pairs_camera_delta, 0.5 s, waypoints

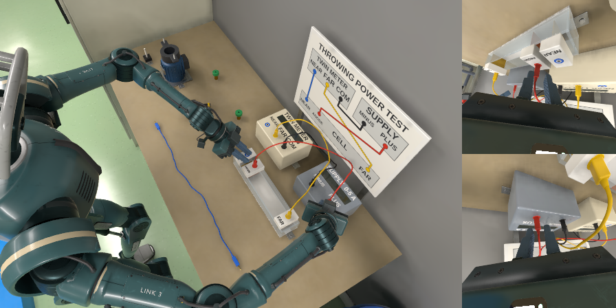R 284 155 943, 33 -17 93, -90 -35 26, 21. L 52 7 1065, 68 54 49, 31 -82 48, 21. Base. Camera 1031, -1 -52 -85

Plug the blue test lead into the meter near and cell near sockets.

R: position x=-99 y=+9 z=-79 rotation rx=-32.2 ry=-6.7 rz=-12.8 | L: position x=-124 y=-77 z=+9 rotation rx=+19.2 ry=-15.9 rz=+22.1
